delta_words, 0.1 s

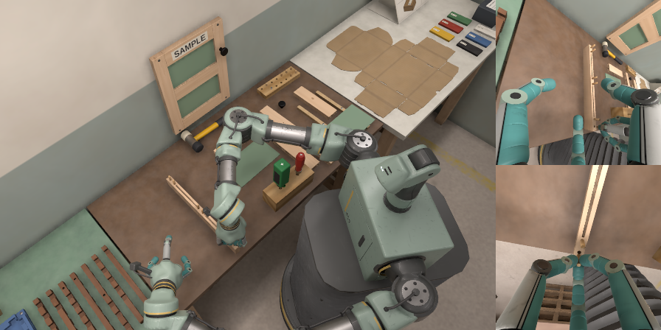R -82 1147 442, 0 100 0, 90 0 43, 3, tips 0 -9 146, 9 5 145, -8 5 145. L -263 1064 373, -13 57 81, 7 -81 58, 78, tips 0 47 147, 41 -24 147, -40 -24 146. Base. Camera 1233, -3 84 54, 100 3 0

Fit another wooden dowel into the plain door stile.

R away 2 close 3t500505498i493496495m507496496 L right 0 tipaway 0 close 1t500500500i500500500m500500500 B500500500
